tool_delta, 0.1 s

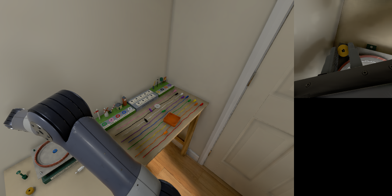R -436 559 432, 14 88 45, 96 0 -29, 24. Base. Camera 1428, 0 62 79, 100 0 0

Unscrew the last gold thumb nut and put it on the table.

R499499500508500487490 B500500500
